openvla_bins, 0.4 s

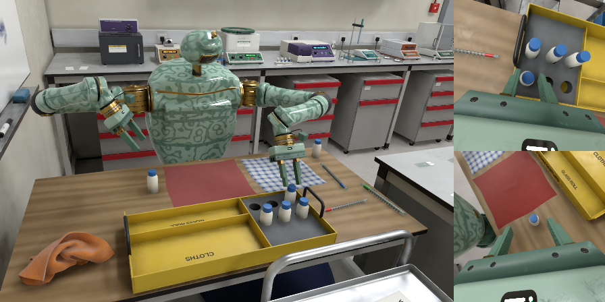R -292 -30 1105, 53 76 37, -3 45 -89, 71. L 210 100 1081, 15 98 -11, -94 11 -32, 37. Base. Camera 1462, 5 -90 -44

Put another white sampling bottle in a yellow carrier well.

128 128 128 128 128 128 165 147 88 143 128 134 131 92 128 128 128
